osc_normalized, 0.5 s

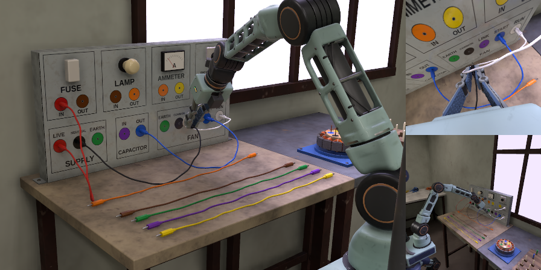R 725 -94 121, 65 -11 -75, -19 -98 -2, 10. Base. Camera -421 831 504, 74 -62 -28, -64 -77 2

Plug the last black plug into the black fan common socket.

[-0.064, 0.104, 0.075, 0.073, 0.186, -0.500, 1.00, 0.000, 0.000, 0.000]
